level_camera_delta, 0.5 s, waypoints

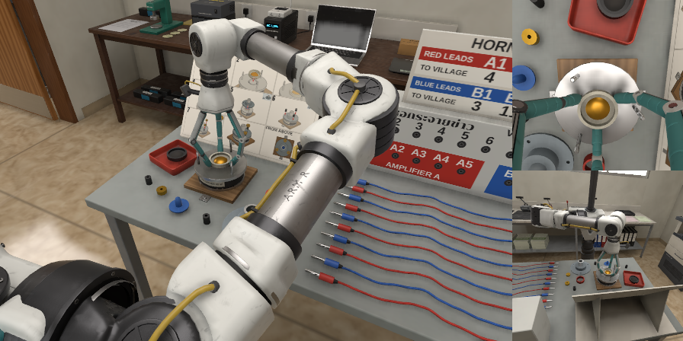R -90 494 689, 0 100 0, 83 0 56, 52, tips 0 -32 199, 29 16 199, -28 16 199. Base. Camera 1385, 0 61 79, 100 0 0

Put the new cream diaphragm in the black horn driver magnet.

R500504500500500500501t500499500i501500500m499500500 B500500500
